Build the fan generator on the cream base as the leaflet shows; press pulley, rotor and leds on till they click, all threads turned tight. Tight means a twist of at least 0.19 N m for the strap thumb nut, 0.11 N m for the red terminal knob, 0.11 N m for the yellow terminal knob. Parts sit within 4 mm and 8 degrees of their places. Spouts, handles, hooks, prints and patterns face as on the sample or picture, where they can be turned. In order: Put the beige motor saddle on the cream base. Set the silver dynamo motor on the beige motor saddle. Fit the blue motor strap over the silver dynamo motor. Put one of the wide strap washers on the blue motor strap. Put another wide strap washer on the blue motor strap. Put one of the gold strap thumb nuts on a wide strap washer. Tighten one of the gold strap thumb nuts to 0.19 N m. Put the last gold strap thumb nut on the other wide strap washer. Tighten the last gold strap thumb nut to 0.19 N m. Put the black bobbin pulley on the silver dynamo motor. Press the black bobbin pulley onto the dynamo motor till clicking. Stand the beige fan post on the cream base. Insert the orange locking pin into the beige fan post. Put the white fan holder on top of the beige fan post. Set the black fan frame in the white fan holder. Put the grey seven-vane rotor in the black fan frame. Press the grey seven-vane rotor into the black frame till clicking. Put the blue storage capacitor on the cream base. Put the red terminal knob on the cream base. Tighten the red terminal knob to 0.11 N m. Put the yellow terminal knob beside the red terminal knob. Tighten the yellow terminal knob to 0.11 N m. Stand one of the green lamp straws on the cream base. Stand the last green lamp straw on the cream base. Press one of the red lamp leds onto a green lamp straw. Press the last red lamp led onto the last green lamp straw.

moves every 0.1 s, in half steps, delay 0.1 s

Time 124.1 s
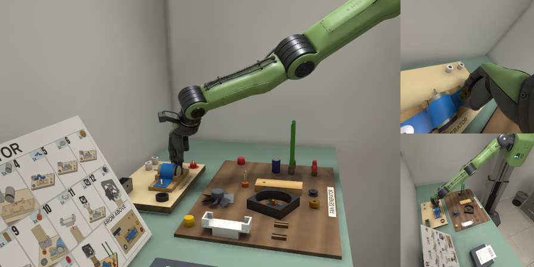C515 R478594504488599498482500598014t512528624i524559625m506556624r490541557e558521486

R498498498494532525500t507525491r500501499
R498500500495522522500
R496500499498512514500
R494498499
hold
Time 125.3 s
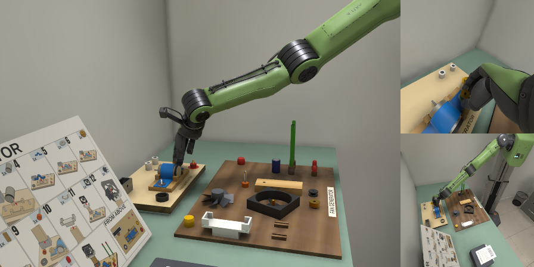C515 R479594504476597499498501600020t512525624i524562625m506559624r490542556e561523488

R496498501502480484500t502497500i500507500m500511501r500499505
R496498501505472480500t502499500m500508501r500498506
R496498501508460475500i500502500r500499506
R494498499508450471500t501501500i500501500r500499505
R494500497512442469500
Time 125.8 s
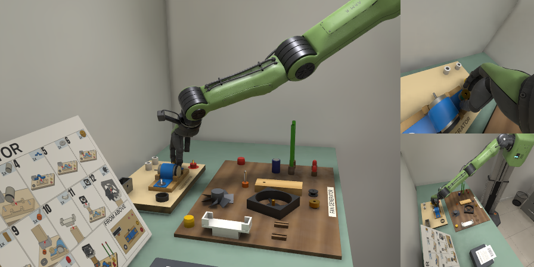C515 R478594504497600499468500595032t514523624i524570625m506570625r490540564e558520486

R493500495514436472500
R495500495518432472500
R497500495522430475500
R499502494525428479500
R499502492527428482500
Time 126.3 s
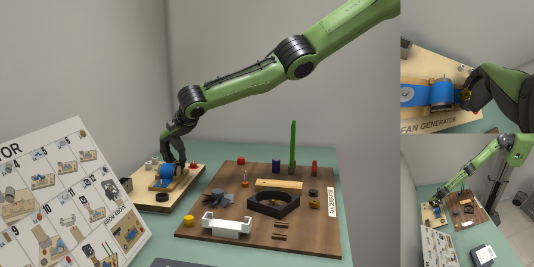C515 R478594503515597521420499560032t515523624i524570625m506570625r490540566e560522490

R501502492526430486500
R503502492526434489500
R505502495523442493500
R503502496519452497500
R502502498514464498500
